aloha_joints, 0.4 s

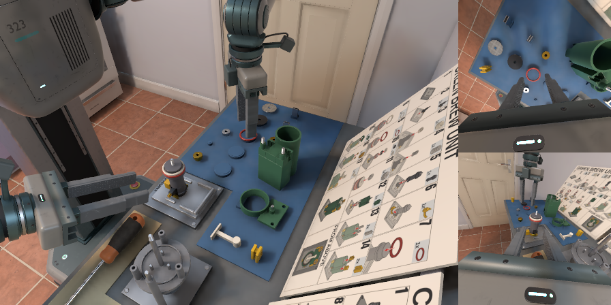R joints 80 79 -104 141 -108 7 -2, 452 -153 86, 39 85 -35, 91 -42 0, 46. L joints 97 37 -97 116 -86 85 -56, 530 146 49, 0 0 -100, 71 -70 0, 56. Torso joints 620. Camera 808 -386 538, -38 61 -70, 87 49 -4
[1.701, 0.643, -1.694, 2.029, -1.500, 1.480, -0.972, 0.44, 1.400, 1.374, -1.821, 2.461, -1.889, 0.120, -0.040, 0.36, 0.620]

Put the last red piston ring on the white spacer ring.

[1.694, 0.655, -1.697, 2.028, -1.507, 1.478, -1.007, 0.44, 1.398, 1.374, -1.819, 2.461, -1.893, 0.120, -0.038, 0.36, 0.620]
